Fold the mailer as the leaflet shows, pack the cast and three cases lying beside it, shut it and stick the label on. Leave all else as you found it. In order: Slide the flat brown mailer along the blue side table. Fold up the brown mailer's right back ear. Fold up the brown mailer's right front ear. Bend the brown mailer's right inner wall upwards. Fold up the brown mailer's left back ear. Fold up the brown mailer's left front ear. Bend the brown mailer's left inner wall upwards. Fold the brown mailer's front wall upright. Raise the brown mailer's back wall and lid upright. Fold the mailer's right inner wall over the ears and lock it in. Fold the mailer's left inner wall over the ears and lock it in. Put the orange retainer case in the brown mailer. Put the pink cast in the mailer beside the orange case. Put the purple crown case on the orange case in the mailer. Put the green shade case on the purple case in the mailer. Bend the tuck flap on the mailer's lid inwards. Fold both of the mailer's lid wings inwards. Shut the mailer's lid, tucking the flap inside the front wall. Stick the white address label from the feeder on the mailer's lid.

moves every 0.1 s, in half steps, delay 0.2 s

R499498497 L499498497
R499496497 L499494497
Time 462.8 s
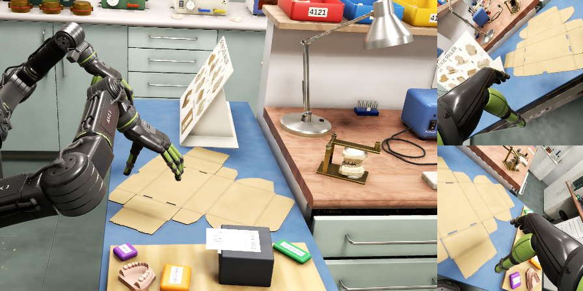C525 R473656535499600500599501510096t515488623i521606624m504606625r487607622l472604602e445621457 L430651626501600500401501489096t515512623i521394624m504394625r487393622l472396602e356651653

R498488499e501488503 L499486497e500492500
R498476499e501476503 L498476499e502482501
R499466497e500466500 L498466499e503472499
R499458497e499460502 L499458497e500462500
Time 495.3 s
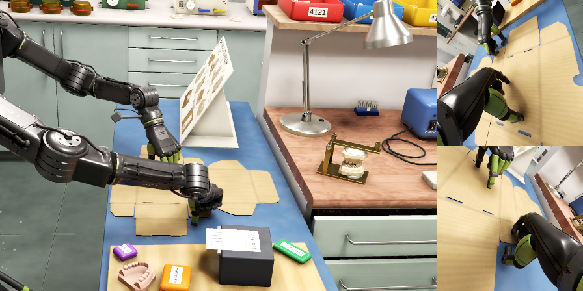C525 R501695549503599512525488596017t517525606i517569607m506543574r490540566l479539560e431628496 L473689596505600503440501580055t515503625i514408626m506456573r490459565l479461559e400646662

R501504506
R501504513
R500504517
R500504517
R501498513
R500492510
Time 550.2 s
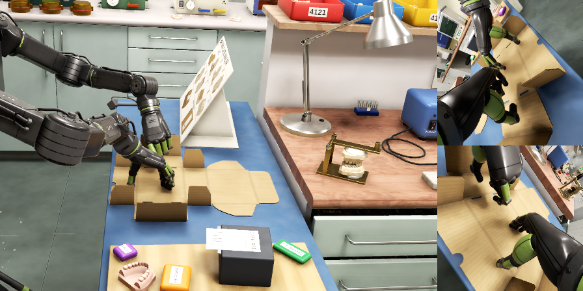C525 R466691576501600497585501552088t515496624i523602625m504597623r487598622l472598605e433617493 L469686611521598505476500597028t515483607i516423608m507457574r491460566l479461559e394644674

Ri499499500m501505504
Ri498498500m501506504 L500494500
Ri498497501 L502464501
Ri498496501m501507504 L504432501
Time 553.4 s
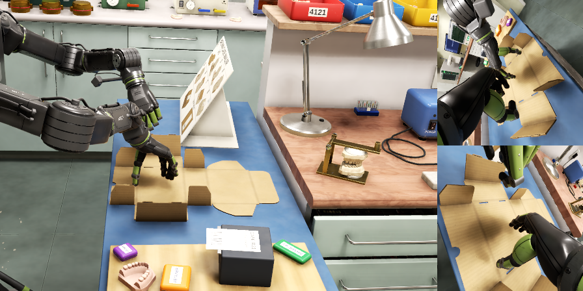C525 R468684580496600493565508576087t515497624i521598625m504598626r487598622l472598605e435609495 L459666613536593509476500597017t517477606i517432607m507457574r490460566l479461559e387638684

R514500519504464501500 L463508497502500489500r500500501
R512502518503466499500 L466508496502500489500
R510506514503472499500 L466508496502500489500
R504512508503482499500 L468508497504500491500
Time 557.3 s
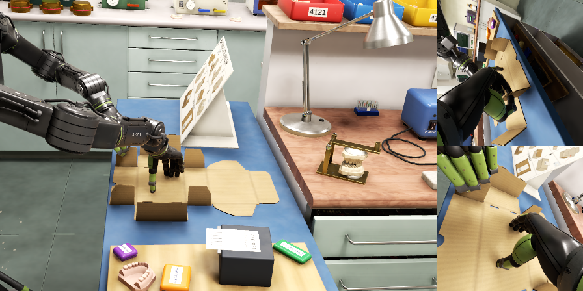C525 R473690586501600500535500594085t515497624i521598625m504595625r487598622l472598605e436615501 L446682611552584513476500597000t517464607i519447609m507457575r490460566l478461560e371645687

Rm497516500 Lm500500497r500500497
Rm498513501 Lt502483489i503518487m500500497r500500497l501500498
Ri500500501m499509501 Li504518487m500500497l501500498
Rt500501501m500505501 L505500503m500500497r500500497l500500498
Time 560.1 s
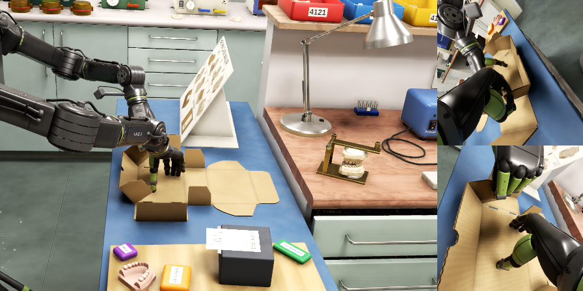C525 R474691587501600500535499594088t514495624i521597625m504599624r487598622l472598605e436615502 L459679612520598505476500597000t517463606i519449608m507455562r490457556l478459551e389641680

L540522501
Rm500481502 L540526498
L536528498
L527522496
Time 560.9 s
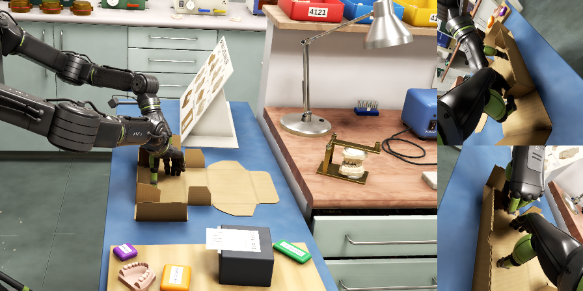C525 R474690588502600500535499594086t514497625i521598625m504598625r487598622l472598605e436615502 L468685612520598505476500597000t518463606i519450608m507455562r490457556l478459551e394642674

R490518479 L508506498
R492478473 L508508498
R494442462492504504500t501500500e500450468
R495412455500510500500t500493499m500502500 L501508498
R486418449502518501500t500492499m500514499
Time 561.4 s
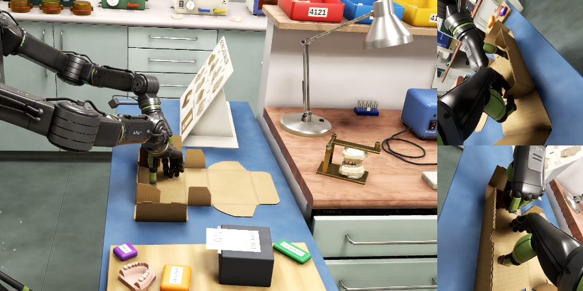C525 R473685583499600497536503593069t515505625i521598625m504580627r487598622l472598605e436610497 L470685611521598505476501597000t518463606i519450608m507455562r490457556l478459551e395642674

R483434454503522499500t500494499m500516499
R478458468500526500500m500511499
R475482483496530502500
R470494494495534504500
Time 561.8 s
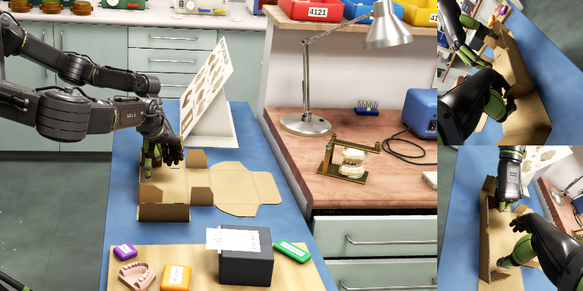C525 R471672574500600499548501588084t515497624i521598625m504594626r487598622l472598605e432601486 L470685611521598505476500597000t518463606i519450608m507455562r490457556l478459551e395642674

R470498498494536501500m500501500
R471498497494534501500
R470498498496534502500
R472502498496534502500e507498515
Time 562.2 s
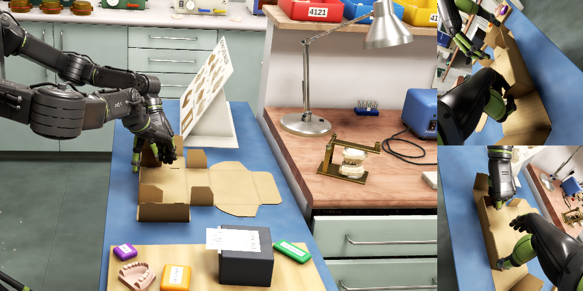C525 R464670573498600495570505571086t515497624i521598625m504597626r487598622l472598605e432600485 L470685612521598505476500597000t518463606i519449608m507455562r490457556l478459551e395642674

R475508497496532502500e509502518 Le502496501
R487530498496524502500
R502564501497512501500
R507564500
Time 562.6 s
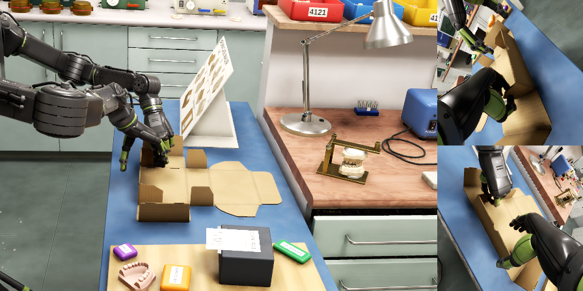C525 R460672572495600494583507555086t515497624i521598625m504597626r487598622l472598605e433602488 L470685612521598505476500597000t518463606i519450608m507455562r490457556l478459551e395641674

R503532499
hold
hold
hold
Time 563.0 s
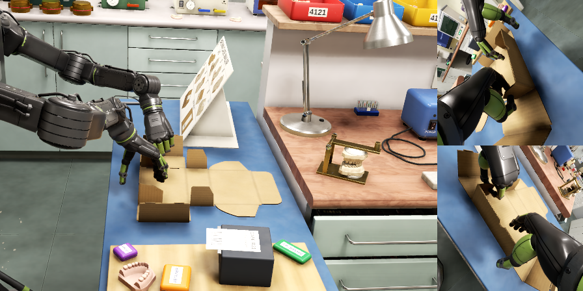C525 R461682572495600493585508552086t515497624i521598625m504597626r487598622l472598605e434607490 L470685612521598505476500597000t518463606i519450608m507455562r490457556l478459551e395641675

R500498500
hold
R500496500
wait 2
R500500500
R509510501
R518522505
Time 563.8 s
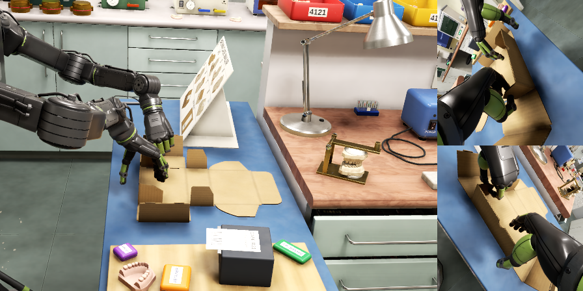C525 R461681572495600493585508552086t515497624i521598625m504597626r487598622l472598605e434607490 L470685612521598505476500597000t518463606i519450608m507455562r490457556l478459551e395641675

R523526509502502501500
R523526509
R515524506500500500500e505508518
R506524502
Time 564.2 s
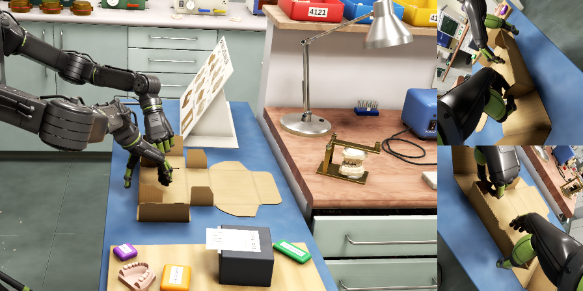C525 R466687574494600493585509552086t515497624i521598625m504597626r487598622l472598605e435610493 L470685612521598505476501597000t518463606i519450608m507455562r490457556l478459551e395641675

R502520501
R498526499
R497534498
R496540495m501504501
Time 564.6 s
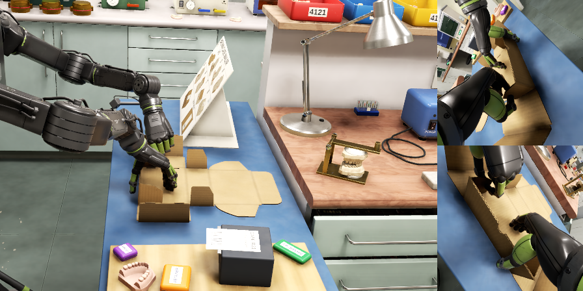C525 R467690575496600494585506552085t515496624i521597625m503594625r487598622l472598605e435612495 L470685612521598505476500597000t518463606i519449608m507455562r490457556l478459551e395641674

R496540495t500501501
R495540494m502507501
Rt500502501
Rt500504501i501503500m502508501
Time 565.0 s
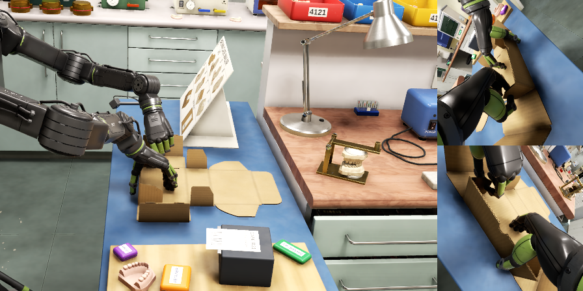C525 R467690575499600496585503552086t515494624i520596626m503593625r487598622l472598605e434613494 L470685612521598505476500597000t518463606i519450608m507455562r490457556l478459551e395641674

R496538495m502509501 L503502502500500500500
Rt500505501m503510501
hold
Rt500504501i501503499m502509501 L503502499
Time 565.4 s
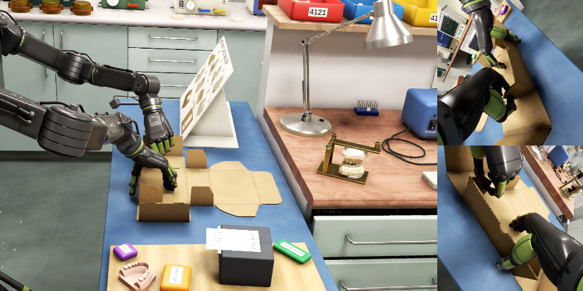C525 R467690575500600496585502552086t515495624i521596626m504595625r487598622l472598605e434613494 L470685612521598505476501597000t518463606i519450608m507455562r490457556l478459551e395641674

Ri501504499 L504502501
hold
Ri502504499
Rt499504500
Lt503480487i505518484
Rm501506502 Lt501490495i502510494
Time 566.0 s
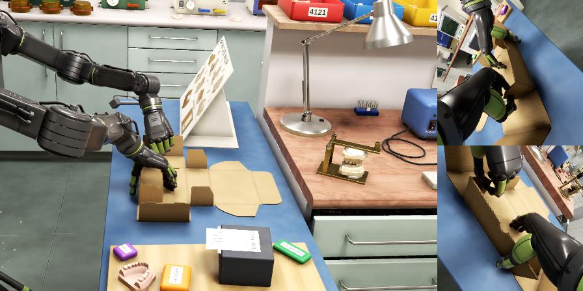C525 R467690575500600496586502552088t515496625i522599625m504598624r487598622l472598605e434614494 L470685612521598505476501597000t518463606i519450608m507455562r490457556l478459551e395641674

Lt500501500i500500501
Ri500500501m501507503 Lt500503500i500498501
Rt500501501i499499501 Lt500505500i499495500
Lt500511500i498484499m500501503r500502502l500501501
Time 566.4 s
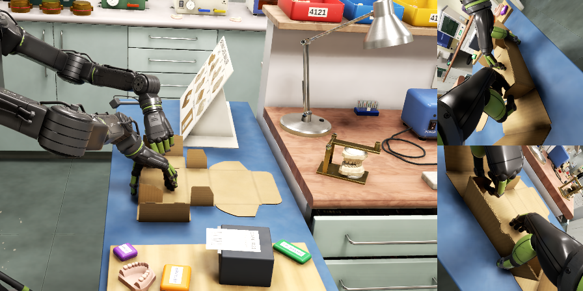C525 R467690575500600496586502552086t515498624i522600625m504597624r487598622l472598605e434613494 L470685612521598505476501597000t517465606i519449609m507455562r490457556l478459551e395641674

Ri499498500 Lt499520503i497475499m500502507r500503504l500501503
Ri499498500 Lt498515501m500501508r500502507l501502506
Ri499498500m501507503 Lt499508500m500501507
Lm499500505r500500503
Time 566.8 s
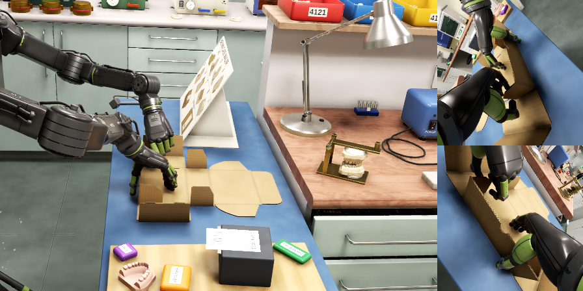C525 R467690575501600496585502552088t515495624i521598625m504597625r487598622l472598605e434613494 L470685612521598505476500597026t517482608i516426608m507457568r490460560l478460554e395641674

Rt500504500 Lr500500502l500500502
Lm500500502r500500502l500500502
Rt500504500 Lr500500502
Rm501508502 Lr500500502l501500502
Rm501509502
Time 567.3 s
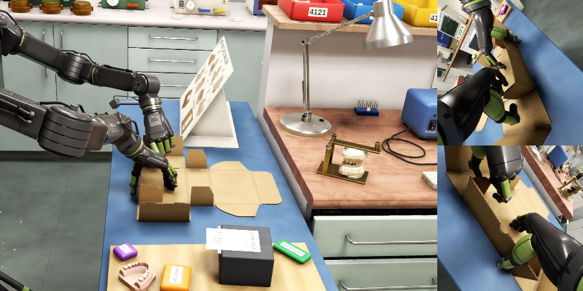C525 R467690575501600496585501552084t515498624i521597625m504596625r487598622l472598605e434613494 L470685612521598505476500597029t516484607i516423608m507457574r490460565l479461559e395641674

Rt500501501 L502482501501500503500m500499501
Rm501510502 L498450499
Rt500501501 L506426499
L519422504499502502500
L539424507498502506500
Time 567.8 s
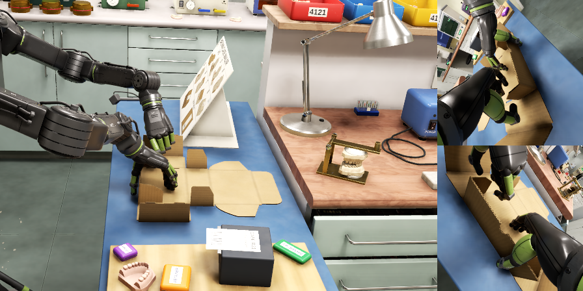C525 R467690575501600496585501552086t515496624i521597625m504597625r487598622l472598605e434614494 L469678612521598505476500597029t516484607i516423608m507456574r490459566l479461560e397638675

L552428509
L543450508499500504500
Rm501510502 L524478504
hold
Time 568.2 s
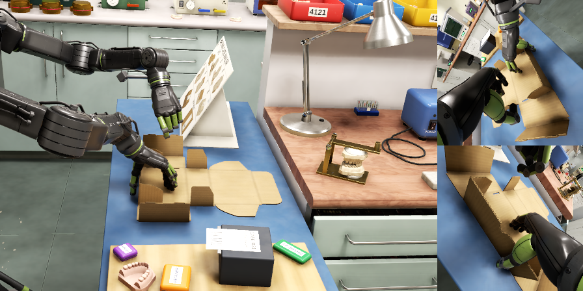C525 R467690575501600496585501552087t515496625i521597625m504597625r487598622l472598605e434614494 L477661613518598504476500597029t516484607i516423608m507456575r490459566l479461560e404630672

hold
hold
Rt499503500 L503504502
hold
Lt501502504i500496506m499501505r500501501
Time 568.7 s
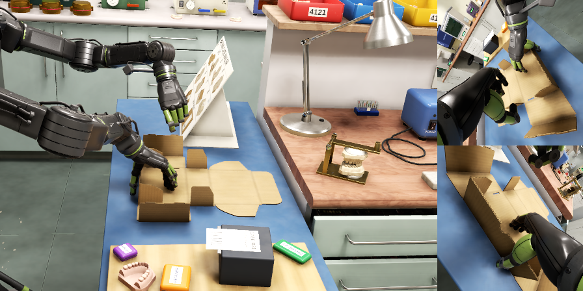C525 R467690575501600496585501552086t515497624i521597625m504597625r487598622l472598605e434614494 L478660613518598504476500597029t516484607i516423608m507456575r490459566l479461560e405630672

Lt502510513i501487515m499497523r500501516l501502506
Rm501511501 Lt500519516i502477516m498474543r498488541l500498528
Lt498523512i504480510m498449544r497453553l496474546
Rm501512501 Lt500518504i504490502m499442526r496433537l492444539
Rt500501501 Lt499509500i503495499m500467508r500451515l492444517
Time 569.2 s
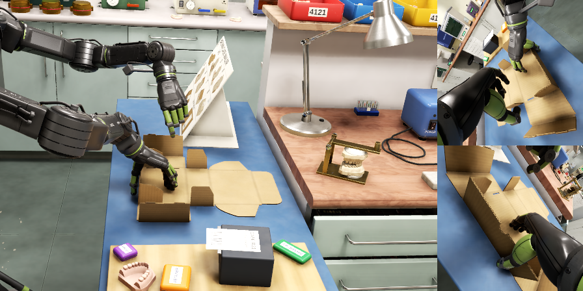C525 R467690575501600496585501552085t515497624i521597625m504597625r487598622l472598605e434614494 L478660613518598504476500597070t517502624i518399625m504434618r488448608l479459589e405630672

Lt499504499m500482499r501475500l497462497
Lr501491498l500483494
Lt499500500i500501500m500499499r500497499l501497499
L511506502501502503500t499489501i500512501m500512500r500510499l500513505
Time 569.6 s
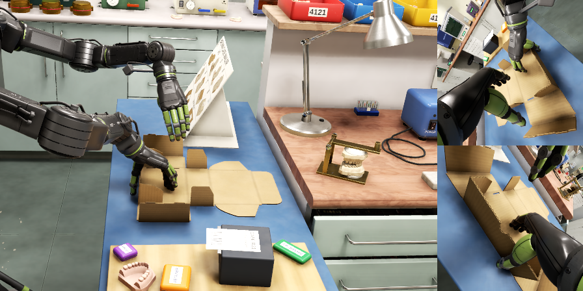C525 R467690575501600496585501552087t515495624i521597625m504597625r487598622l472598605e434614494 L478660613518598504476500597096t516511623i521395625m504397626r488397623l472403606e405630672

Rt500503500 L522510503499502504500i500513501l500510504
L529514503498504506500t500487500i500512500m500513500r500511500l500509503
L531514504498504506500t500489500i500511500m500512500r500512500l500514501
L531514504498504506500t500488500i500511500m500512500r500512500
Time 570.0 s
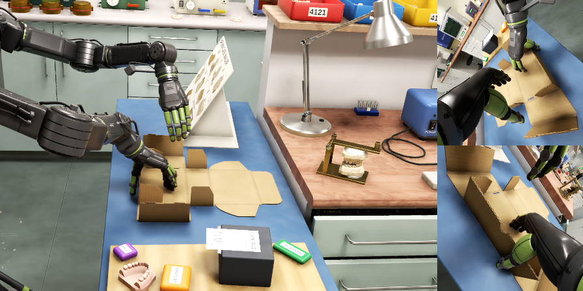C525 R467690575501600496585501552086t515497624i521597625m504597625r487598622l472598605e434614494 L481662613515599504478500598077t515500624i521408625m504408625r488406621l472410609e407630669

Rm501512502 L528512505498504506500t500487500i500512500m500512500r500512500l500511500
L528514505499504504500t500489500i500511500m500512500r500512500l500509499
L529514503499504504500t500490500i500512500m500512500r500512500l500510500
L529514503498504506500t500490500i500512500m500512500r500512500l500505500
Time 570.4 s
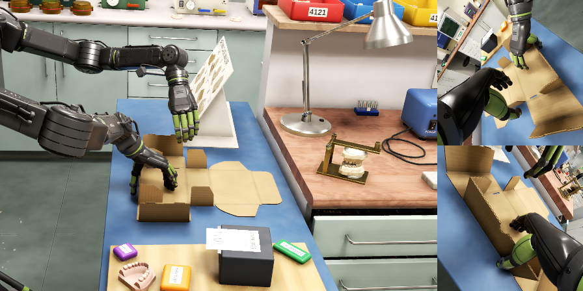C525 R467690575501600496585501552085t515497624i521597625m504597625r487598622l472598605e434613494 L486664614511599502481500598047t515485624i521423626m504423625r488421622l472426609e411628663

Rt500501501 L528514505500504507500t500490500m500507500r500511500l500505500
L530512506501502506500t500490500i500506500m500505500r500505500
Rm501513501 L528514505499504504500t500497499i500504499r500504500
L527514504499504504500t501484495i500511497m500507498
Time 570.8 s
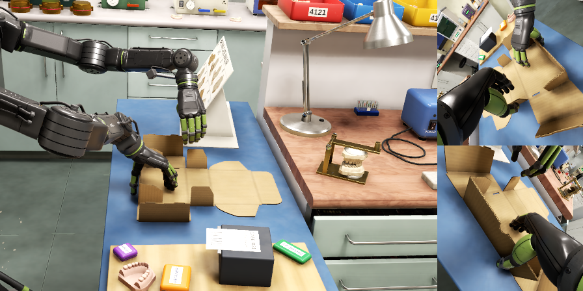C525 R467690575501600496585501552087t515496624i521597625m504597625r487598622l472598605e434614494 L491667615507600501484500599026t515475625i521434626m504434625r488434622l472433609e416625656

Rt499503500 L527516504499502504500t500494498i500504499m500502499
L521516505499502504500t501484496i500507498m500503499
L514518505t500503502i500497501m500499501
L508520503t501494499i500503500m500503500
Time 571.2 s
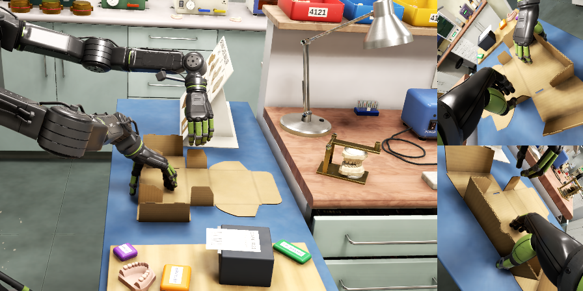C525 R467690575501600496585501552087t515496624i521597625m504597625r487598622l472598605e434614494 L495670615504600501486500599009t515464622i521442624m504438624r488436622l472434609e421619646

L506520502t499510503i500494502m500498501
L503522502
Rm501513501 L504522501
L503524502
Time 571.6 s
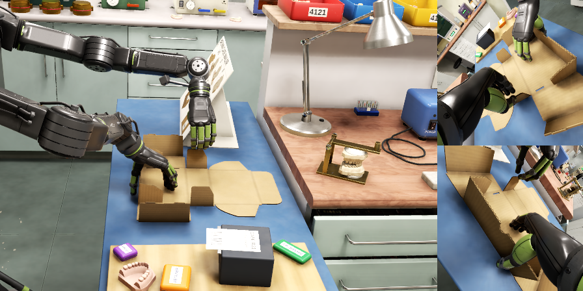C525 R467690575501600496585501552086t515497624i521597625m504597625r487598622l472598605e434614494 L496674615503600500486500599013t515466623i521439625m504438625r488436622l472434609e422619643

L503522502
L503522502
L504520501
L504514501
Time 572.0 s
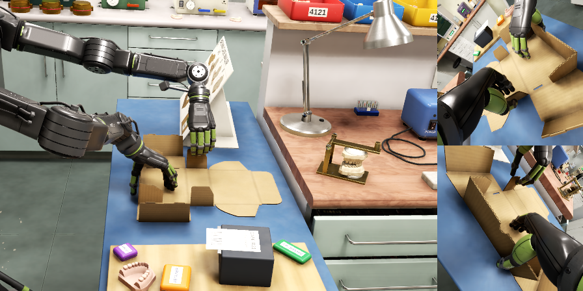C525 R467690575501600496585501552086t515497624i521597625m504597625r487598622l472598605e434614494 L496678615503600500486500599017t515469624i521437625m504437625r488436622l472434609e422619640

L503508502
hold
hold
hold
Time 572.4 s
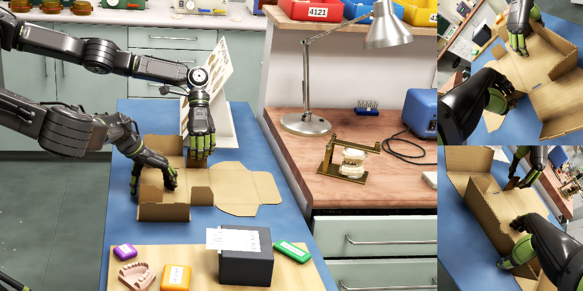C525 R467690575501600496585501552086t515497624i521597625m504597625r487598622l472598605e434614494 L496680615503600501486500599017t515469624i521437625m504437625r488436622l472434609e423618637

hold
Rt500501501
Rm501514501 L503504502
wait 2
Rt499502500 Lt500499500i500501500m500501500r500501500l501502500
Rm501512501 Lt500495500i500505500m500505500r500505500l501505500
Ll500505500
Lt500496500i500505500m500505500r500505500l500505500
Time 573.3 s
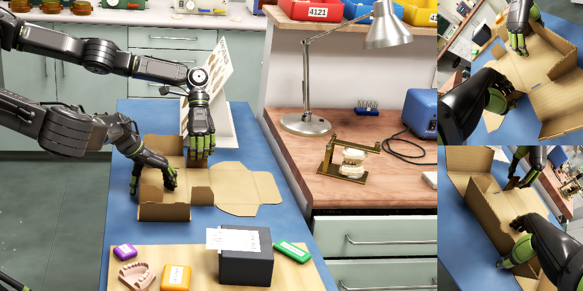C525 R467690575501600496585501552087t515496625i521597625m504598625r487598622l472598605e434614494 L496680615503600501486500599015t515468624i521438625m504438625r488438622l473437609e423618637

Lt500496500i500505500m500505500r500505500l500505500
Lt500496500i500505500m500505500r500505500l500505500
Lt500496500i500506500m500505500r500505500l500505500
Rm500512502 Lt500496500i500505500m500505500r500505500l500504500
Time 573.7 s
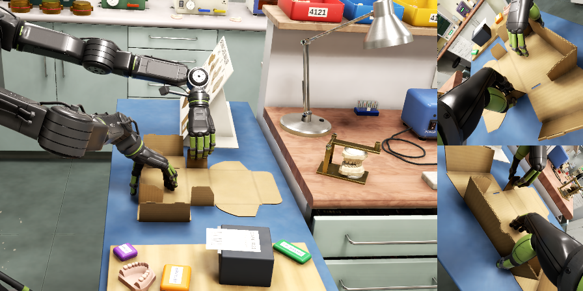C525 R467690575501600496585501552086t515496624i521597625m504598625r487598622l472598605e434614494 L496680615503600501486500599004t515463624i521444626m504444625r488443622l472442609e423618637

Lt501493498i500504498m500502499r500506500l500505500
Lt502480491i500509495m501504497
Lt504468484i499514492m501506495r501505498
Rm501512501 Lt505467483i499515493m501507496r501507497
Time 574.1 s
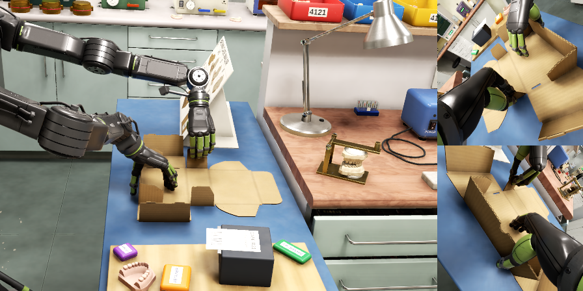C525 R467690575501600496585501552086t515496624i521597625m504597625r487598622l472598605e434614494 L496680615503600501486500599000t515462625i521448625m504447625r487448623l472449609e423618637

Rt500502500 Li498516493m500508496r501508496
Lt504469484r501507496
Lr501507497
L501502503m500506497r501506497
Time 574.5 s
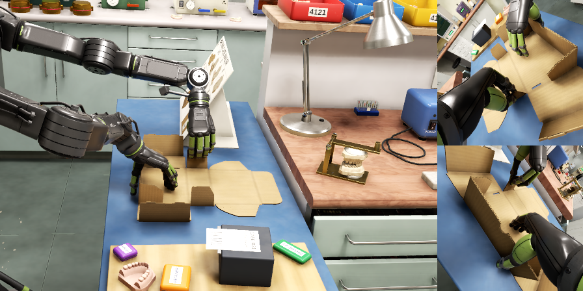C525 R467690575501600496585501552086t515497624i521597625m504597625r487598622l472598605e434614494 L496680615504600500486500599000t516461624i527450625m504448624r487449622l472450609e423618637

hold
Rt499500500
Rm501513501 Lt504467483i492515492m501506497
hold
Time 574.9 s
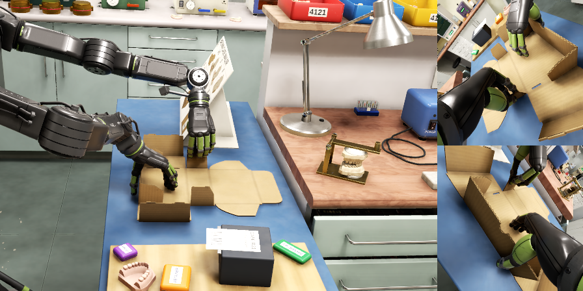C525 R467690575501600496585501552085t515497624i521597625m504597625r487598622l472598605e434613494 L496680615503600500486500599000t516462624i527450625m503448624r487449622l472450609e423619638

hold
L503502502500500500500
L505502503502500494500
L499500502501500488500
Rm500513501 L492500502501500484500
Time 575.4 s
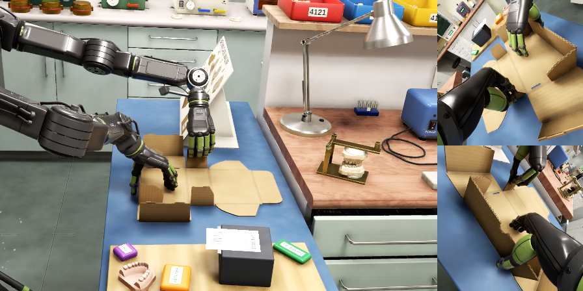C525 R467690575501600496585501552086t515497624i521597625m504597625r487598622l472598605e434613494 L496680615505600501487500599000t515461624i524449625m504448625r487448622l472450609e422621641

L490500500501500484500t505467483i495517491r502508496e468536565
Rt500500501 L488500499502500480500
L484500499504498473500
L480502498503498468500t506468483i497516492r501507496
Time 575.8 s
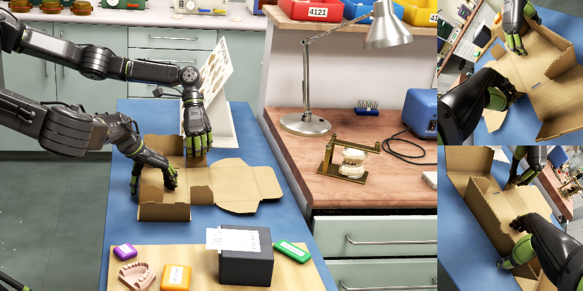C525 R467690575501600496585501552086t515497624i521597625m504597625r487598622l472598605e434613494 L495680615516599502487500599000t515461624i523449625m504448625r487448622l472450609e414630655

L480502498504500466500
L480504498504500466500
Rt499503500 L478506497504500466500
Rt499504500 L480510498504500466500t507468483i496517491
